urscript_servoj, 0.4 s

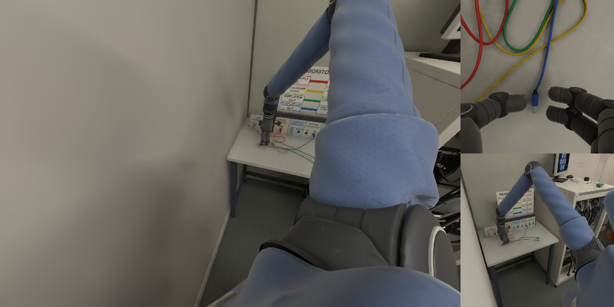R joints -41 134 -14 92 -25 29 -10, 651 -774 40, 0 1 -100, -69 72 0, 27, tips 0 -25 159, 15 24 160, -15 24 160. Torso joints 687. Base. Head -39 40. Camera 122 -61 662, 60 -47 -65, -62 -78 0
servoj([-0.7094, 2.3360, -0.2482, 1.6137, -0.4313, 0.5111, -0.1755])
rq_move(210)
set_thumb([0.000, -0.025, 0.159])
set_index([0.015, 0.024, 0.160])
set_middle([-0.015, 0.024, 0.160])
set_torso([0.687])
set_base([0.000, 0.000, 0.0000])
set_head([-0.6722, 0.6999])

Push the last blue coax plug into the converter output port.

servoj([-0.7681, 2.3198, -0.2204, 1.5971, -0.4149, 0.4857, -0.1794])
set_base([0.000, 0.000, -0.0006])
